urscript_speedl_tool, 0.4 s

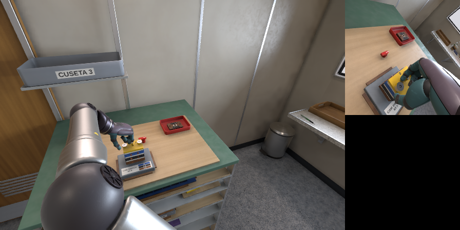R -204 492 522, 0 100 0, 72 0 70, 19, tips 14 23 125, 15 71 125, 6 43 73, -10 40 65, -21 39 59. Base. Camera 626, 0 55 84, 100 0 0

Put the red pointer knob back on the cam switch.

speedl(in_tool([0.022, 0.042, -0.053, -0.01, 0.00, -0.47]), a=5)
rq_move(205)
set_thumb([0.000, 0.000, 0.000])
set_index([0.000, 0.000, 0.000])
set_middle([0.000, 0.000, 0.000])
set_ring([0.000, 0.000, 0.000])
set_little([0.000, 0.000, 0.002])
set_base([0.000, 0.000, 0.000])
